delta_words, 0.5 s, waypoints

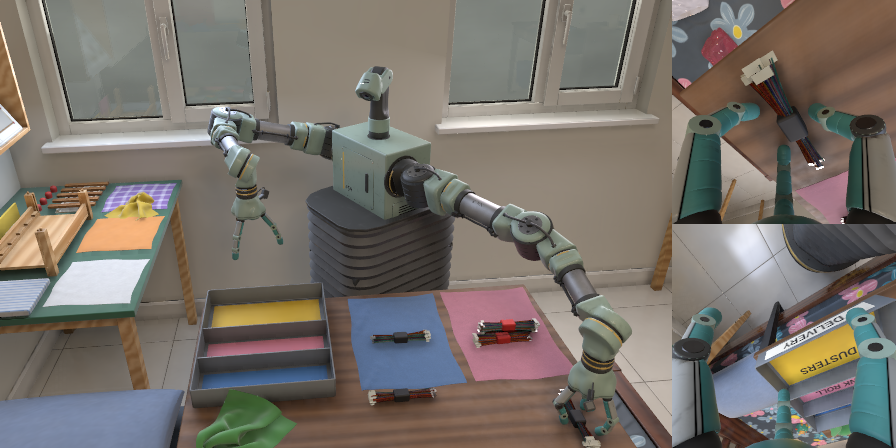R -258 809 1430, 0 100 0, 57 0 -82, 142, tips 0 -82 147, 71 41 147, -71 41 147. L 519 956 894, 0 100 0, -100 0 -7, 63, tips 0 39 146, 34 -20 146, -34 -20 147. Base. Camera 973, -1 47 88, 100 2 0

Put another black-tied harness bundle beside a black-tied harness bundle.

R right 0 tipaway 0 L left 1 down 1 away 1 close 1t500500500i501500500m499500500 B500500500
